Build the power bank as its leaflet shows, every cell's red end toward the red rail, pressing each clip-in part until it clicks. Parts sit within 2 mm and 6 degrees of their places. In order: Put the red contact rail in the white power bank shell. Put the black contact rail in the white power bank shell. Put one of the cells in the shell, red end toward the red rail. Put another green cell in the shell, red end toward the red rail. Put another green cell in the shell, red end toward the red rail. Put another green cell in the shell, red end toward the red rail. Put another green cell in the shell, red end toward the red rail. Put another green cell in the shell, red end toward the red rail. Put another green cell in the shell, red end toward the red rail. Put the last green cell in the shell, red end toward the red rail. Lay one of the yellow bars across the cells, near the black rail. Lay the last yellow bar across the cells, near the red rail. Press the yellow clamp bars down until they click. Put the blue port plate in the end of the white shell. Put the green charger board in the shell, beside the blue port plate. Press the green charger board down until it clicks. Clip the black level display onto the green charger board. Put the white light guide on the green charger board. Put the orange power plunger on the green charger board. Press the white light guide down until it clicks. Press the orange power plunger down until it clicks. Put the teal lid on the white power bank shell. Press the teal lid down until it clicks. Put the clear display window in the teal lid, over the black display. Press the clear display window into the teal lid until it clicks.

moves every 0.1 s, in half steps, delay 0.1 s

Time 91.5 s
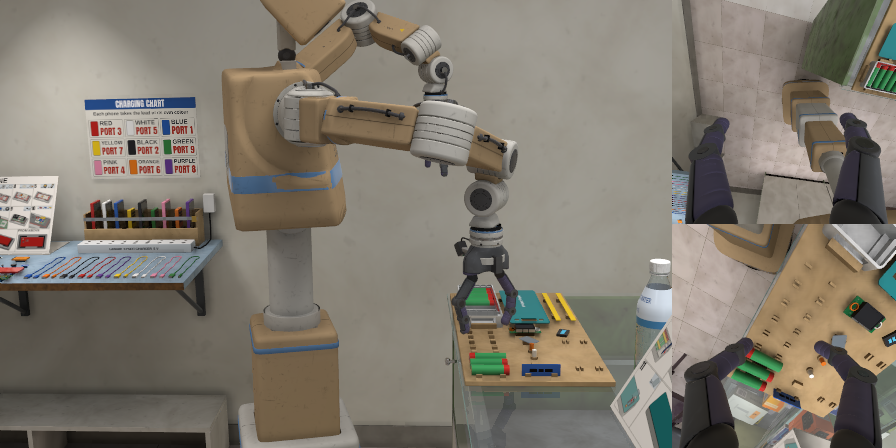C512 R566624613500600501594499535072t500455646i500544646e539532572 L561574762500600500516500401126t500575646i500426647e516485792

R490510442498554499500
R492508465500530500500
hold
hold
hold
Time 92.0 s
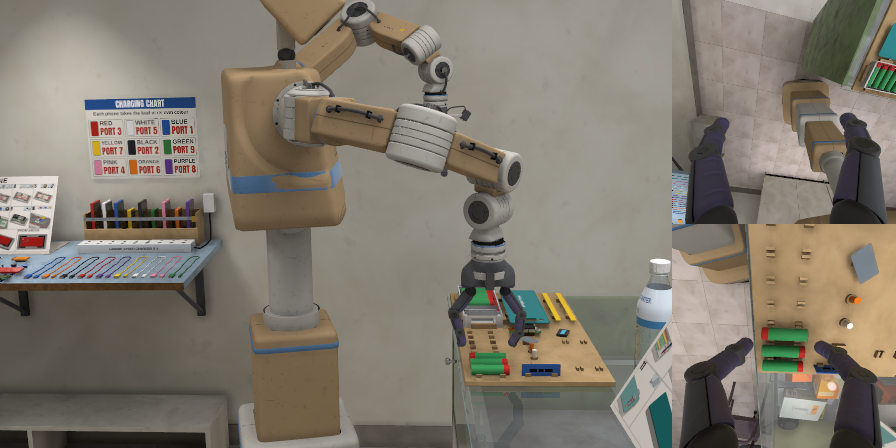C512 R564627600500600501600500492072t500455646i500544646e531532566 L560574762500600500516500401126t500575646i500426647e516485792

hold
R497496501
hold
R498494504
hold
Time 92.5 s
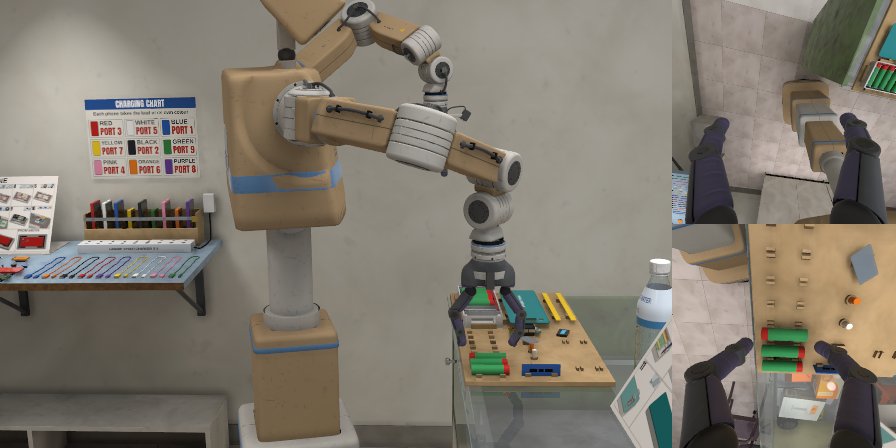C512 R564626600500600500600500493072t500455646i500544646e531532566 L561574762500600500516500401126t500575646i500426647e516485792

hold
hold
R497510501
R498522499500502500500
R498528499
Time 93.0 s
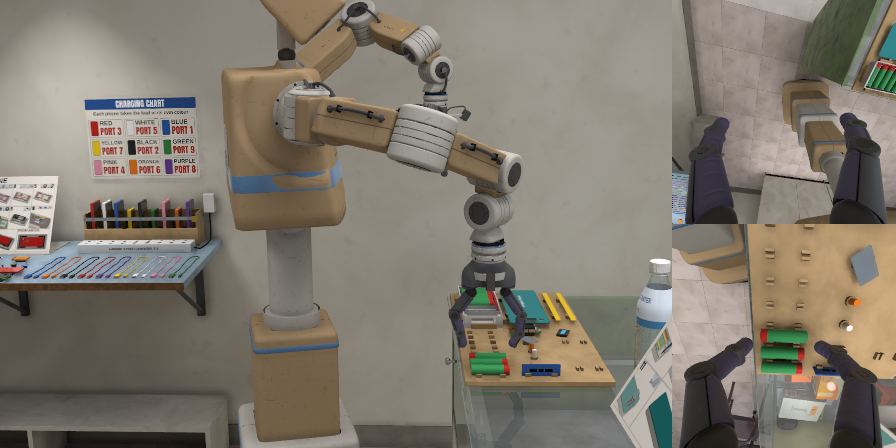C512 R565628600500600501600500493072t500455646i500544646e531533566 L561574762500600500516500401126t500575646i500426647e516485792

R497524501
R496514503498500499500
hold
hold
hold
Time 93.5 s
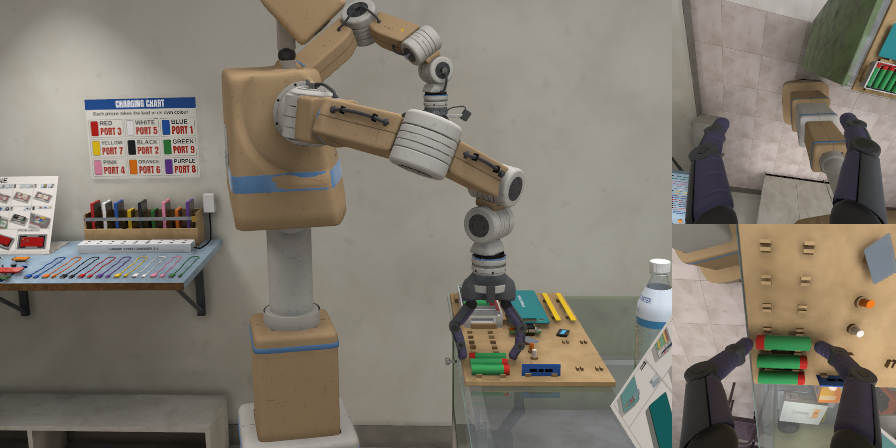C512 R565633600500600500600500492072t500455646i500544646e533535567 L561574762500600500516500401126t500575646i500426647e516485792

R497496501t500506500i500495500
Rt500510500
Rt500505500i500495500
Rt500505500i500495500
Rt500502500
Rt500507499i500489499
Rt500510498i500484498
hold
Rt500511498i500483498
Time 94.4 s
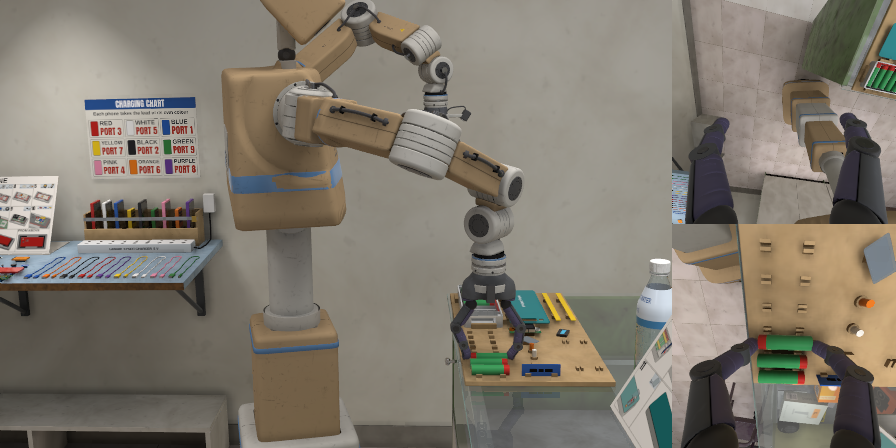C512 R565633600500600500600500492060t500463646i500539646e533535567 L561574762500600500516500401126t500575646i500426647e516485792

hold
R497496501
R497490501
R498480504
R499464515500498500500
R499452529500492500500
